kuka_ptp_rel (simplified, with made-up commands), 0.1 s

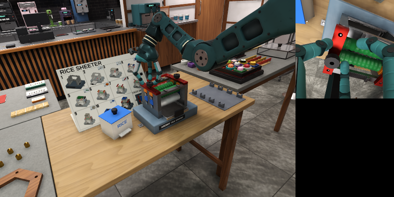R joints 29 47 68 41 -104 116, 585 -193 998, -1 2 -100, -64 -77 -1, 48, tips 0 -32 153, 28 16 152, -28 16 153. Torso joints 715. Base. Camera 224 445 1311, 44 -75 -48, -88 -47 -7

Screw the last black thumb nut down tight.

PTP_REL {A1 -0.97, A2 -0.93, A3 1.78, A4 -0.19, A5 -0.09, A6 1.22}
GRIP(47.5)
SET_base({forward -0.1, left 0.0, turn_left -0.11})
